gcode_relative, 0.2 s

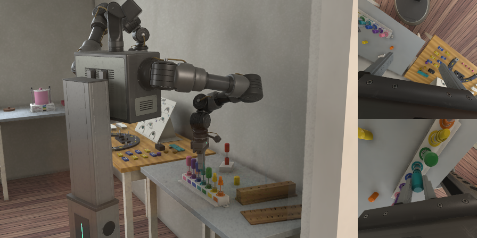R 327 -222 125, 1 -3 -100, -91 -41 1, 25. L 332 163 500, 0 0 -100, 0 100 0, 110. Base. Camera -1040 -1374 734, 71 67 -21, 68 -73 -2

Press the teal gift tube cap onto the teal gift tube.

T1 G91 G1 X1.8 Y-5.6 Z-0.5 A0.5 B-0.1 C0.0 S0.3
